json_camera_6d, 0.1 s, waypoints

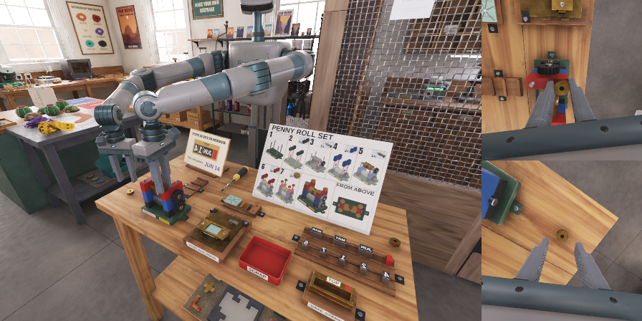R -455 72 876, 1 89 46, -99 -4 11, 48. L -249 83 704, 0 89 46, -35 43 -83, 27. Base. Camera 538, -1 -89 -46
{"right": {"position": [-0.455, 0.072, 0.876], "rotation": [-0.114, 0.456, -0.883, -0.993, -0.039, 0.108], "gripper": 0.048}, "left": {"position": [-0.249, 0.083, 0.704], "rotation": [0.936, 0.161, -0.313, -0.352, 0.433, -0.830], "gripper": 0.027}, "base": [0.000, 0.000, 0.000]}

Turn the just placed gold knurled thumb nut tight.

{"right": {"position": [-0.455, 0.072, 0.876], "rotation": [-0.116, 0.457, -0.882, -0.993, -0.042, 0.110], "gripper": 0.048}, "left": {"position": [-0.249, 0.083, 0.704], "rotation": [0.150, 0.456, -0.877, -0.989, 0.069, -0.133], "gripper": 0.000}, "base": [0.000, 0.000, 0.000]}
